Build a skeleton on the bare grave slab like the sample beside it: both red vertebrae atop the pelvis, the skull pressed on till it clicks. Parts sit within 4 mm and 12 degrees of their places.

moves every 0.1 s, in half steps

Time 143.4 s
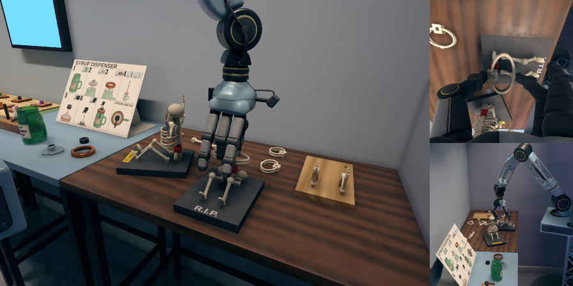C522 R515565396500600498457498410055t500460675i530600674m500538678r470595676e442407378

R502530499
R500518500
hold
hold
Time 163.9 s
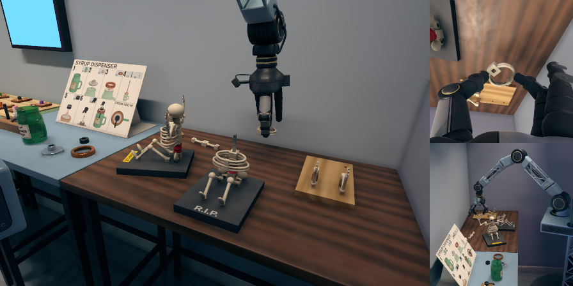C522 R545562438511599498528499596051t500462675i530601674m500536677r470599675e481421367

R476484471498580501500
R476484471499582503500
R475484469501582502500
R477484468500582500500
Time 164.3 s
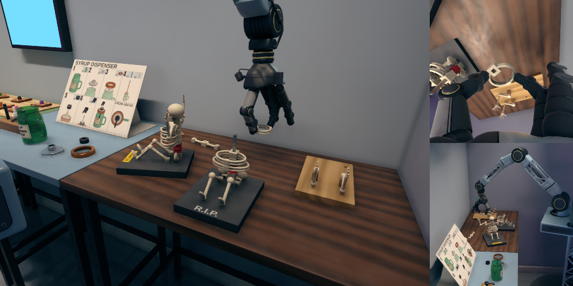C522 R540559431507599492577499563051t500462675i530601674m500536677r470599675e473417370

R475482469500582500500
R475484469498580501500
R476484466498580501500
R476482466500582500500
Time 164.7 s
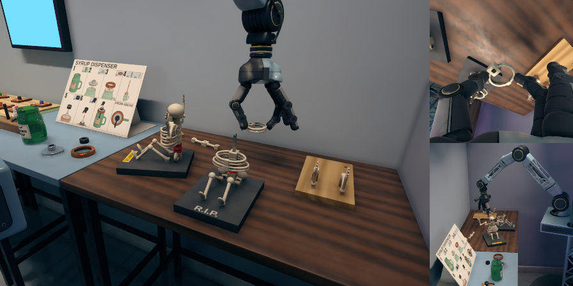C522 R534554424501599489600499501051t500462675i530601674m500536677r470599675e466413372

R474482465501582502500
R473482463501580502500
R472480462498580501500
R470480460498580501500
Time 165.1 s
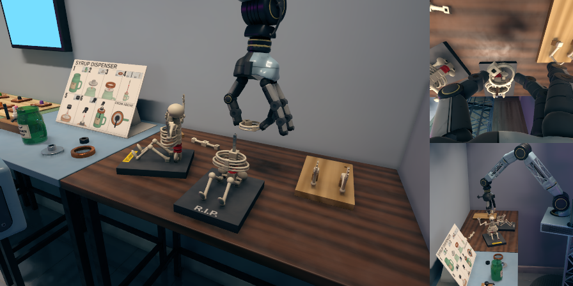C522 R528550416495599490583499445051t500462675i530601674m500536677r470599675e459408370

R464478456500580500500
R461478449501578502500
R463478450501568502500
R466484457498550501500
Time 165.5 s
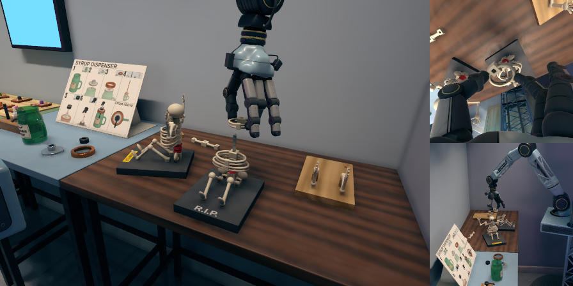C522 R520546406491599495544500410051t500462675i530601674m500536677r470599675e452402365

R475494469498532501500
R486500482498516501500
R495504491
hold
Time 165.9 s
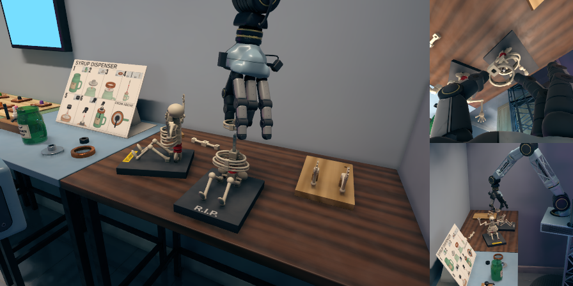C522 R517546403490599495534499406051t500462675i530601674m500536677r470599675e449399363

R500500500500500500500
hold
hold
hold
hold
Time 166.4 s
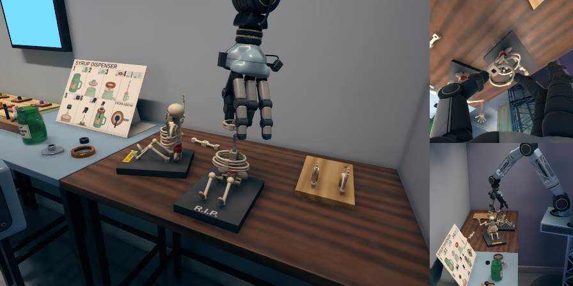C522 R517546403490599495533499406051t500462675i530601674m500536677r470599675e449400363

hold
R493502483
R490504468501502502500
R488506464503504501500
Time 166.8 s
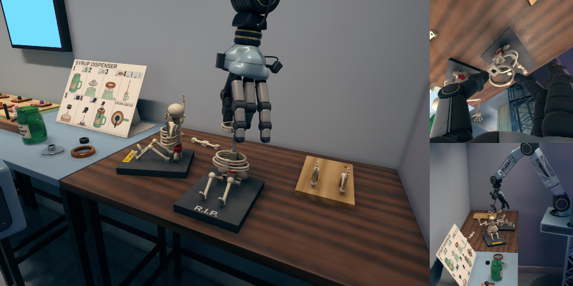C522 R516546399489599496532499405051t500462675i530601674m500536677r470599675e448399362

R492510473
R495514487
R499514496
R500514500
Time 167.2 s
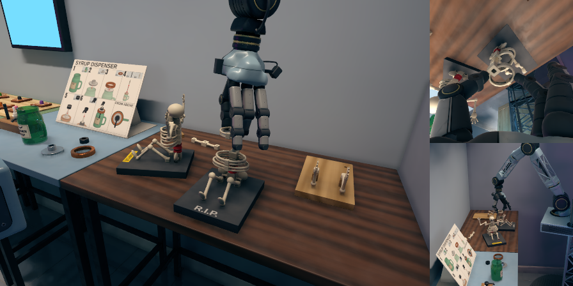C522 R515549396489599496532500405051t500462675i530601674m500536677r470599675e449398360

R500514500
hold
hold
hold
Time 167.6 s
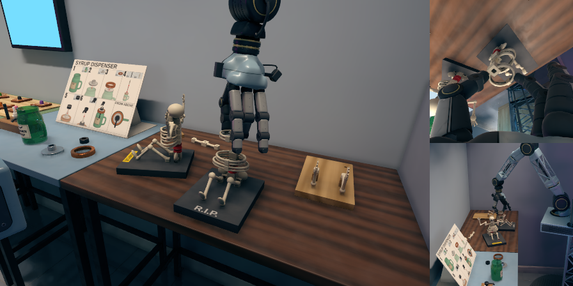C522 R515551396489599496532500405051t500462675i530601674m500537677r470599675e450399361

R500518500
R500538500
R500548500
R500542500
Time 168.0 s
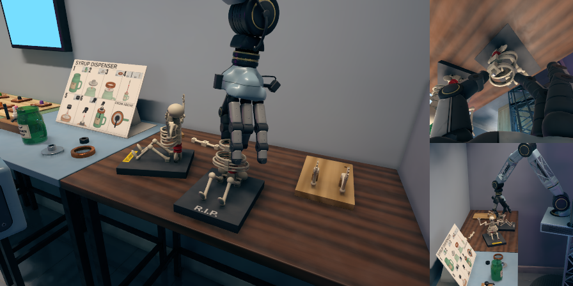C522 R515558396489599496532500405051t500462675i530601674m500537677r470599675e453402364

R500528500
R500518500
hold
R500502500
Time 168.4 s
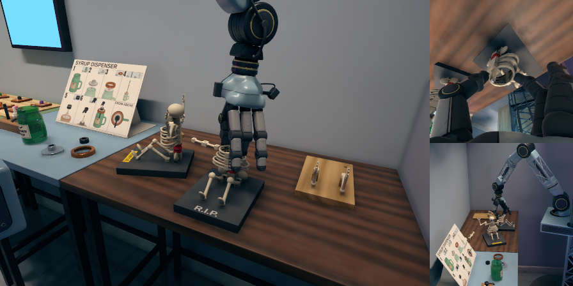C522 R515561396489599496532500405051t500462675i530601674m500537677r470599675e455404366

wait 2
Rt500512498m500481496
Rt500499500m500499500
Rm500501500
hold
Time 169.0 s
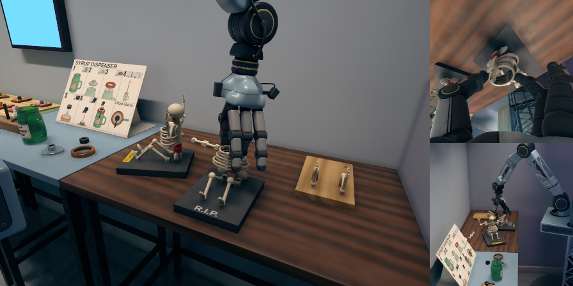C522 R515561396489599496532500405055t500460676i530601674m500538678r470599675e455404366

Rt500499500
Rm500500499
Rt500495500i500502499m500504500r500502499
Rt500493500i500512492m500505500r500513492
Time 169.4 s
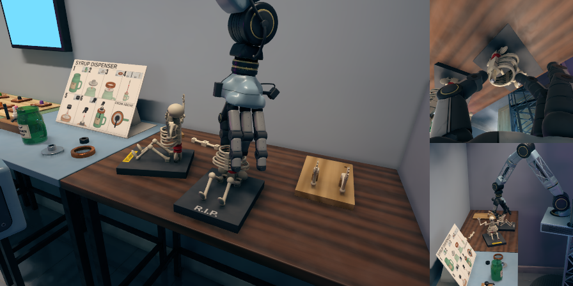C522 R515561396489599496532500405058t500459676i530601674m500540677r470599675e455404366

Rt500494500i500514491r500515491
Rt500497500i500514490r500514491
R500492500i500514489r500512491
R500480500i500511491m500500501r500510491
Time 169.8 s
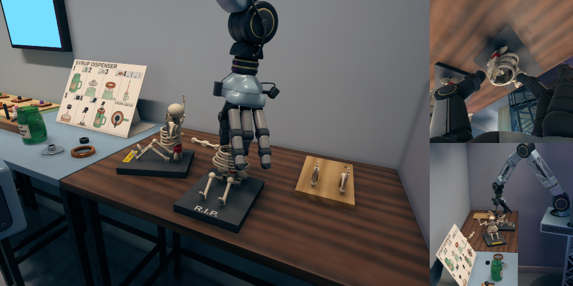C522 R515560396489599496532500405066t500454676i530619662m500544678r470616665e454403366

R498458505r500509492
R494436517i500504497r500509492
R489430543r500509492
R482446574r500505496
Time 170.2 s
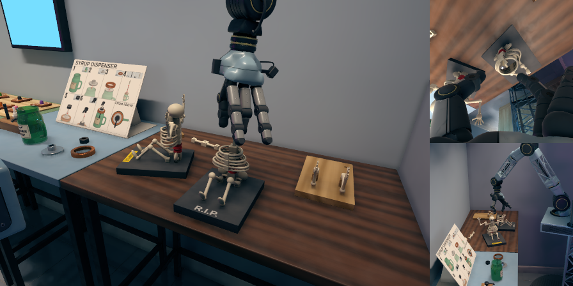C522 R514548402490599497532500405066t500454676i530625657m500544678r470622659e448399363

R475474602r500505496
R470498617500496500500r500502498e493524543
R468514622502488499500
R470526621503478497500
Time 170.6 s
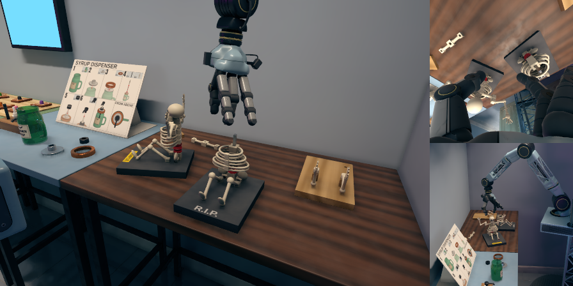C522 R508548426490599496537500407066t500454676i530625657m500544679r470623658e446403371

R469538619502468495500r500502498
R469548617504460494500
R471558612506458493500
R473564607508456493500
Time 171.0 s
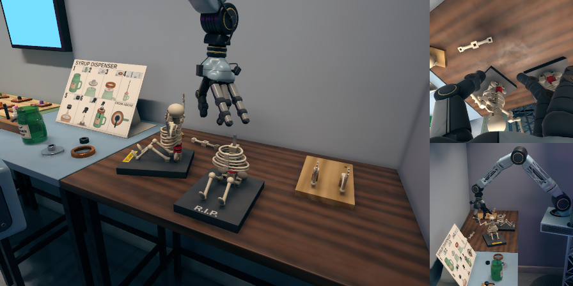C522 R502558451496600496562499421066t500454676i530625657m500544679r470623659e445413385

R474568603509458495500
R475572596507462495500
R481572578507470495500
R487570554506480498500
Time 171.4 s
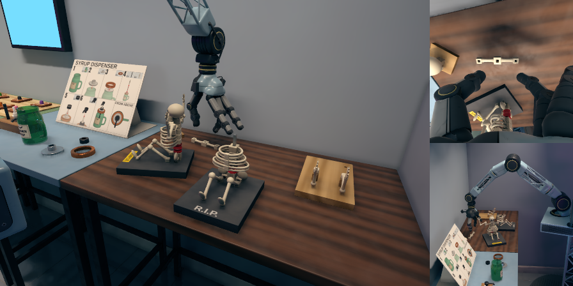C522 R497573469499600498579500439066t500454676i530625657m500544679r470623659e447426397

R493556531506488498500
R500540511
R501522502
R501510497
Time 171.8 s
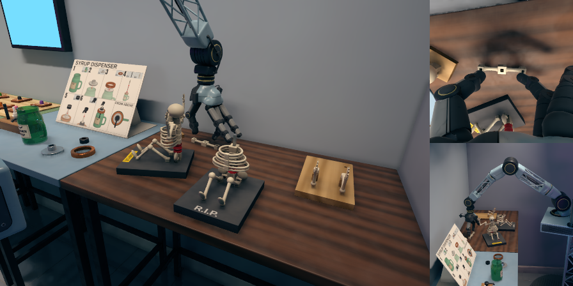C522 R496581472500600500582500442066t500454676i530625657m500544679r470623659e448433401

hold
hold
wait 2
Rt500497500m500503499
Rt500493500m500507499
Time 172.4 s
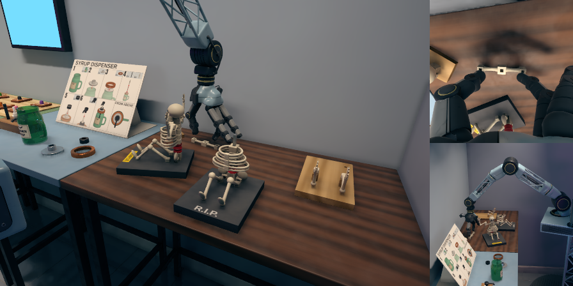C522 R496581472500600500581500442068t500453676i530625657m500545678r470623659e448432401

Rt500490500m500510499
Rt500488500m500512500
Rt500487500m500512500
Rt500487500m500512500
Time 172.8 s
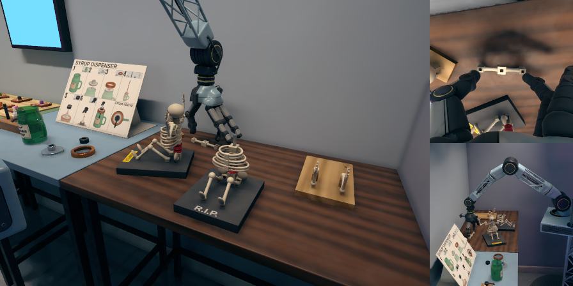C522 R496581472500600500581500442094t500441676i530625657m500558678r470623659e448432401

Rt500487500m500512500
Rt500487500m500512500
Rt500487500m500512500
Rt500487500m500512500
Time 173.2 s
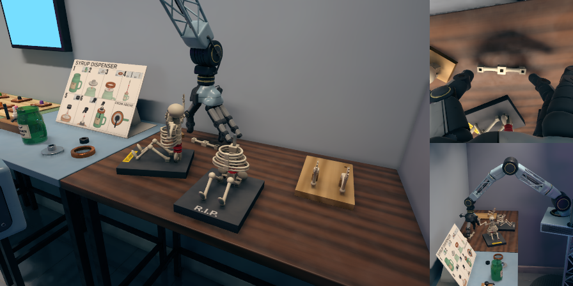C522 R496581472500600500581500442119t500428676i530625657m500571678r470623659e448432401

Rt500489500m500509500
hold
Rt500497500
hold
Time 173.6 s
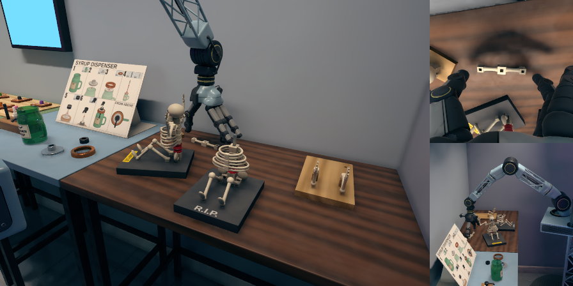C522 R496581472500600500581500442138t500418676i530625657m500579678r470623659e448432401

hold
hold
R500506500
R502520499
R502530499
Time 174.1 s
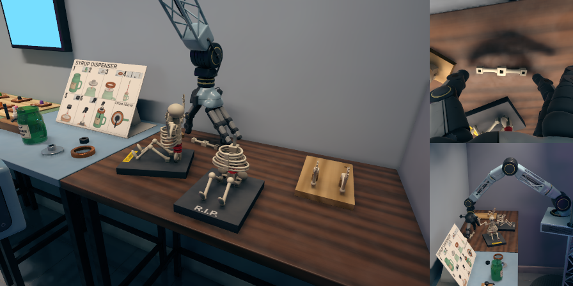C522 R497583472500600500581500442138t500418676i530625657m500579678r470623659e449434402

R502532499
R499524498
R500516500
R500508500
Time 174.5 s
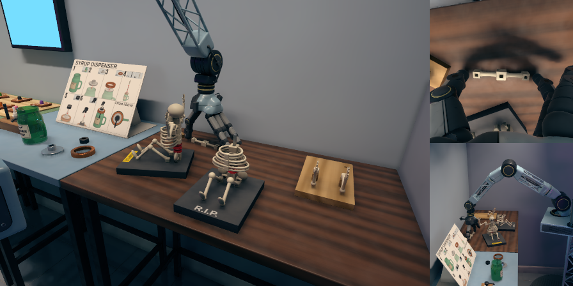C522 R497588472500600500581500442138t500418676i530625657m500579678r470623659e450437404

hold
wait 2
Rt500505500m500497500r500502498
Rt500507500m500495500
Rt500506500m500495500
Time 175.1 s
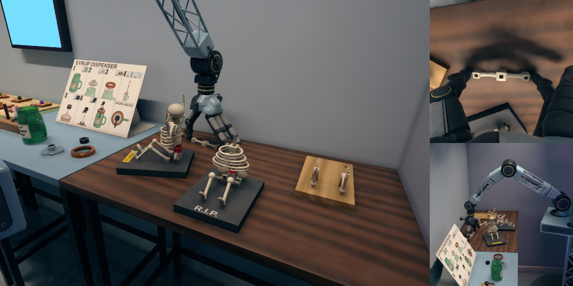C522 R497588472500600500581500442130t500423676i530625657m500576678r470622659e450437404

Rm500495500
Rm500495500
Rt500501500m500495500
Rt500502500m500495500
Rt500503500m500495500
Rt500499500m500498500
Rt500509501i500498502m500485501r500501499
Rt500519502i500495505m500470501r500497502
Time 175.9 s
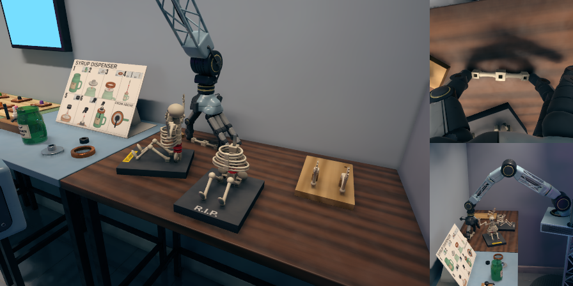C522 R497588472500600500581500442121t500425676i530624657m500569678r470622660e450437404

Rt500527502i500491508m500460499r500493505
R502494499i500491507r500492506
R502480499t500529501i500492506m500460497r500494504
R511458489499498498500i500492506r500498502
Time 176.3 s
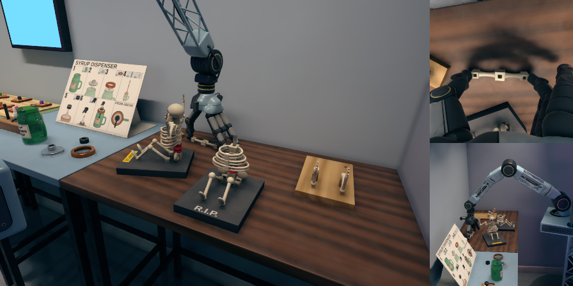C522 R497587472500600500581500442117t500426676i530614665m500566678r470609670e449436403

R524434473i500492505
R543426451498496501500i500492505r500502499
R562430433499494503500
R572442420498492501500i500494503
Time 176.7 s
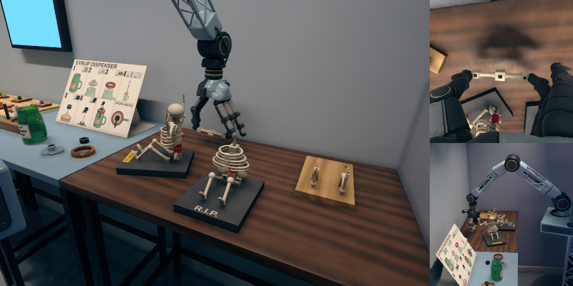C522 R505573463500600500583500444117t500426676i530606671m500567678r470609670e452426394

R574448415500492500500i500494503
R564450411500492500500
R553448404498492501500i500494503
R531448398498492501500
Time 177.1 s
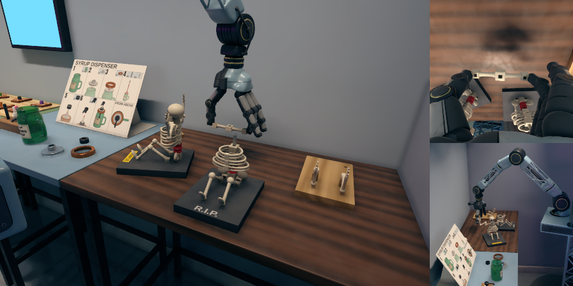C522 R519562444500600500586500450117t500426676i530600674m500567678r470607671e457416381

R510448393498492501500
R492448391498492501500i500497501
R478450393498492501500
R472456399
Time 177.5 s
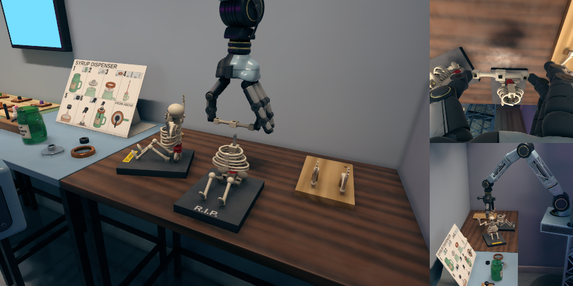C522 R518551421500600500589500455117t500427676i530595676m500567678r470607671e454403365

R471464410498496501500
R478474427
R485484446498498501500
R491494465
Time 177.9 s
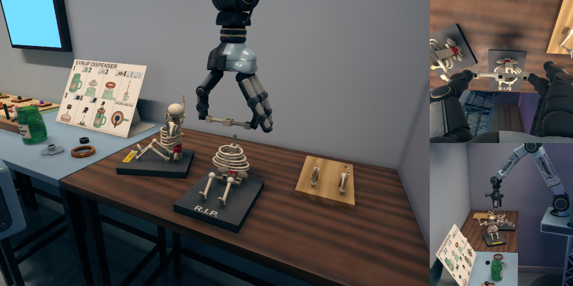C522 R513545405500600500590500457117t500427676i530595676m500567678r470607671e448394353

R493502481
R497504493
hold
hold
